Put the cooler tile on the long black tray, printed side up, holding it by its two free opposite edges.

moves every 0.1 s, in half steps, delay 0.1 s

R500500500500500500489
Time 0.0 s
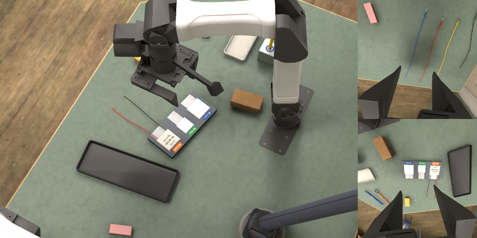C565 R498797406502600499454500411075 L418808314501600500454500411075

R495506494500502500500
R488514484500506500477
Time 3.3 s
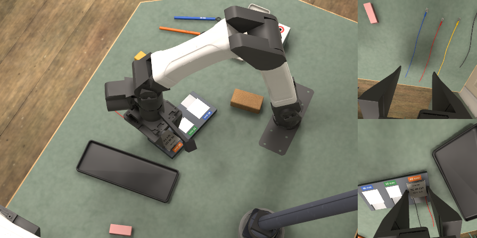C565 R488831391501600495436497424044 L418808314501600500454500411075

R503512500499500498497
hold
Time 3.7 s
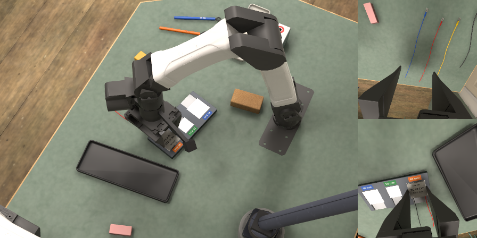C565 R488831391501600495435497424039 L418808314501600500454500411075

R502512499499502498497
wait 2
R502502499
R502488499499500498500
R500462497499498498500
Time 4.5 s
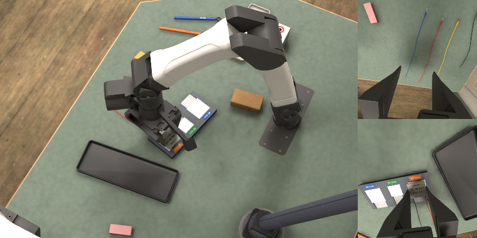C565 R488827391503600495436498423039 L418808314501600500454500411075

R489380474500482503500
R489378457500478503500
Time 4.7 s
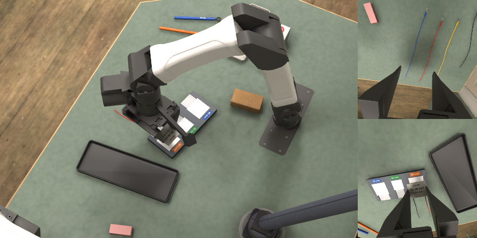C565 R487818389503600495440498420039 L418808314501600500454500411075

R487384441498476501500
R485410424500476503500
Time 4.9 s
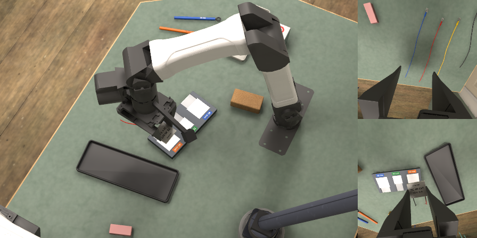C565 R486807384501600495446496416039 L418808314501600500454500411075

R481438415498476504500
R481468412498476504500
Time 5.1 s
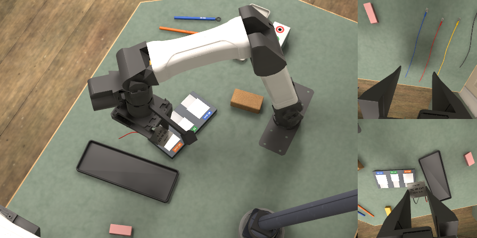C565 R484800376500600494453495412039 L418808314501600500454500411075

R483492421500476503500
R486508439502478499500
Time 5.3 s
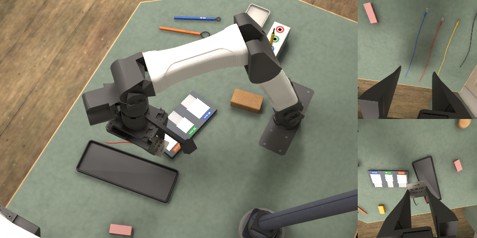C565 R482800369500600494459495409039 L418808314501600500454500411075

R491518457502482496500
R495516476
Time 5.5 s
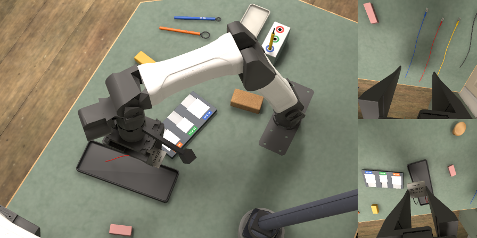C565 R482802366501600494464495407039 L418808314501600500454500411075

R497512490
R498506497
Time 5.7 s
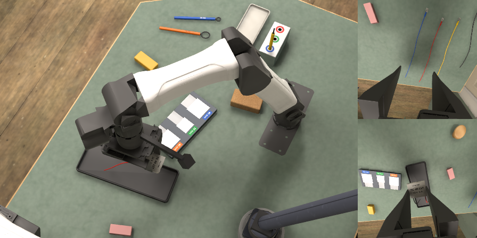C565 R482802365502600495465496407039 L418808314501600500454500411075

R499502498
hold
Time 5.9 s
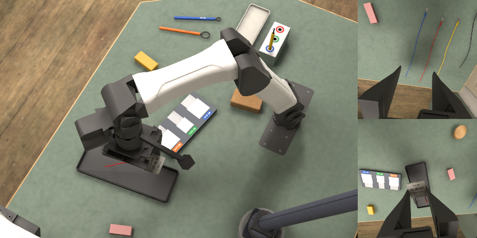C565 R482802365502600495465496407039 L418808314501600500454500411075

hold
hold
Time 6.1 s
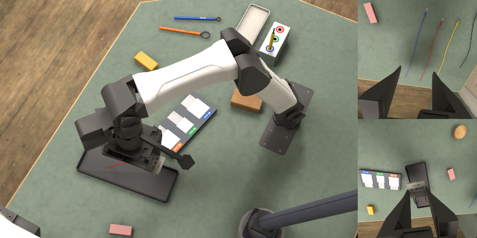C565 R482803365502600495465496407039 L418808314501600500454500411075

hold
hold
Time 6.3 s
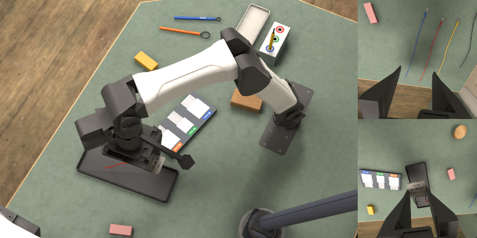C565 R482803365502600495465496407039 L418808314501600500454500411075

hold
R498516501
R497534502
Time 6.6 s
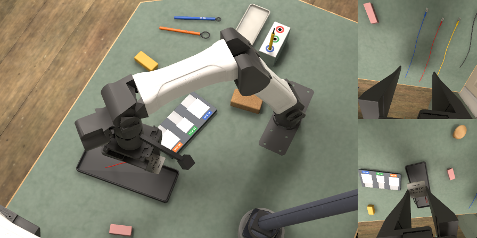C565 R481803365502600495464496407039 L418808314501600500454500411075

R498558504501496502500
R498574504501496502500
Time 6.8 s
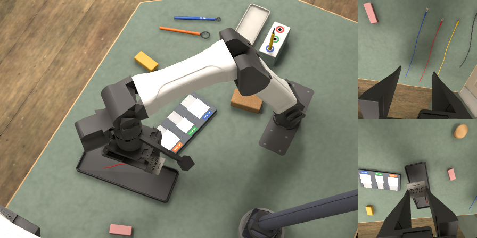C565 R481806365502600495465496407039 L418808314501600500454500411075

R496590505
R495600503501498502500
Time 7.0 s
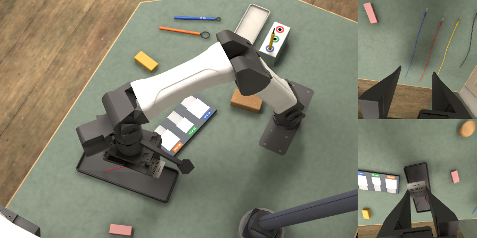C565 R481813366502600495466496406039 L418808314501600500454500411075

R498598504
R498588504
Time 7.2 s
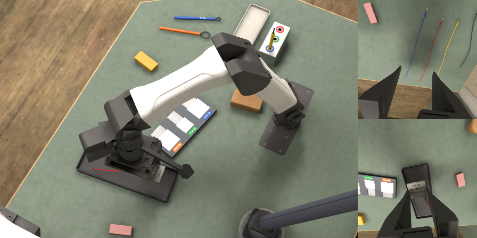C565 R480821366501600495467496406039 L418808314501600500454500411075

R499570506
R501552504503498500500
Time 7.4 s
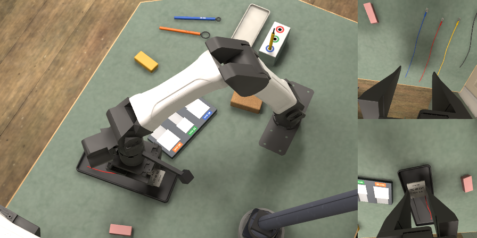C565 R480830366501600495466496406039 L418808314501600500454500411075

R502532503
R502520506
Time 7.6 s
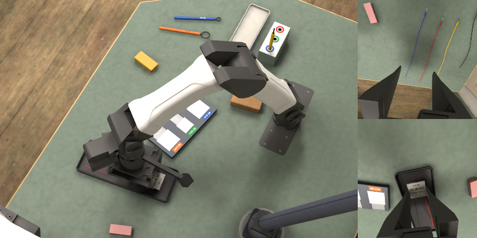C565 R480832366501600496467496406039 L418808314501600500454500411075

R501512504
hold
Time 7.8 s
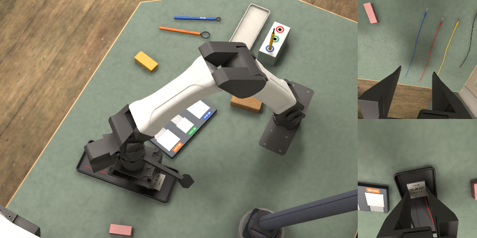C565 R480833366500600496467496406039 L418808314501600500454500411075

hold
R502506503502500499504
R502504503502500499509
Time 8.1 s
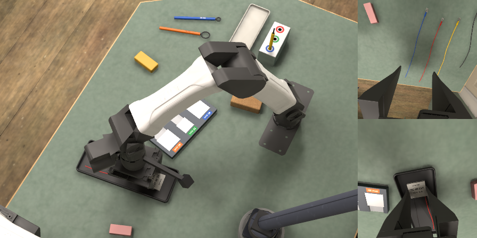C565 R480833366500600496467496406040 L418808314501600500454500411075

R502504503
R504502502
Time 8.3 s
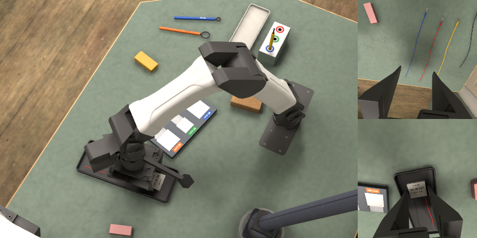C565 R480833366501600496467496406048 L418808314501600500454500411075

R501488504
R505468504
R508440504
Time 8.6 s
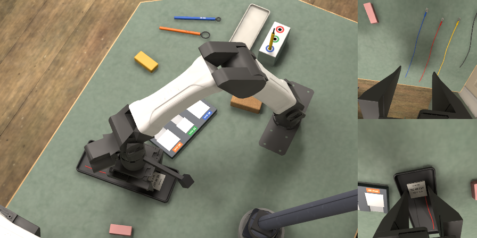C565 R481831366502600496467497406048 L418808314501600500454500411075

R512416506500500500527
R521402512500500503500
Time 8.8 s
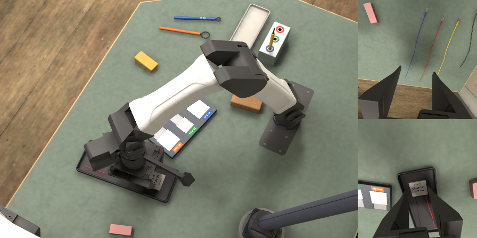C565 R482825367502600496467497406060 L418808314501600500454500411075

R533402518
R540420521
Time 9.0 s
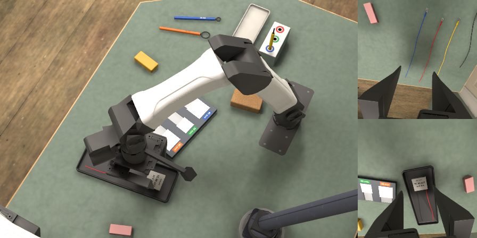C565 R484817368502600496467497406075 L418808314501600500454500411075

R537442520
R525466514
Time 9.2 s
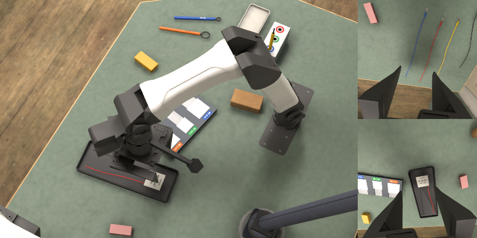C565 R487813369501600496467497406075 L418808314501600500454500411075

hold
hold
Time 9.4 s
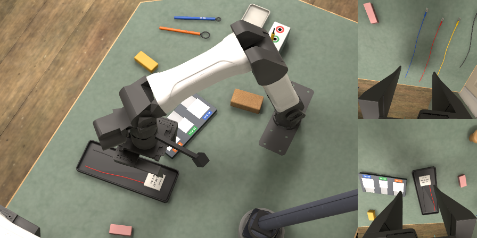C565 R489810370501600496467496406075 L418808314501600500454500411075

R503498505
hold
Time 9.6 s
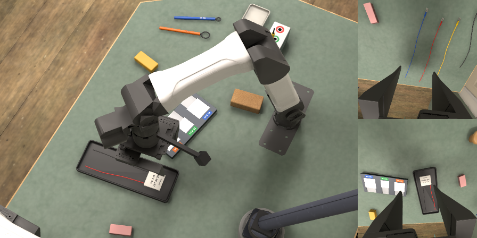C565 R489810370501600496467496406075 L418808314501600500454500411075

hold
hold
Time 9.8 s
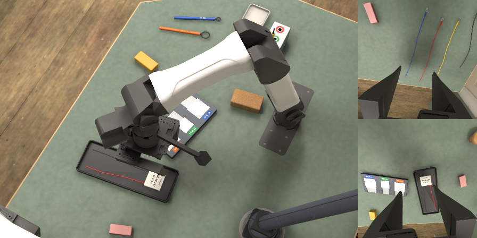C565 R489810370501600496467497406075 L418808314501600500454500411075

hold
hold
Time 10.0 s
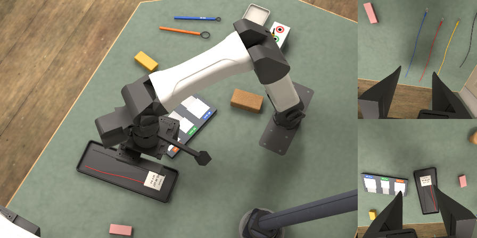C565 R489810370501600496467497406075 L418808314501600500454500411075

hold
hold
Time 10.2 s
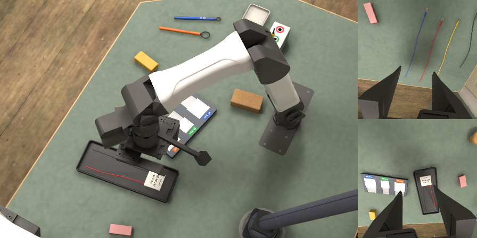C565 R489810370501600496467497406075 L418808314501600500454500411075

done
